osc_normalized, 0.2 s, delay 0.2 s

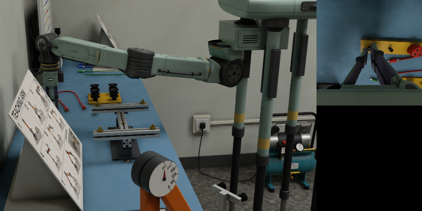R 872 -69 898, 0 0 -100, 4 -100 0, 8. Base. Camera 740 1611 1452, -15 -94 -32, -99 16 1

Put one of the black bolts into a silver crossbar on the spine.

[0.001, 0.003, 0.118, 0.000, 0.000, 0.000, 1.00, 0.000, 0.000, 0.000]
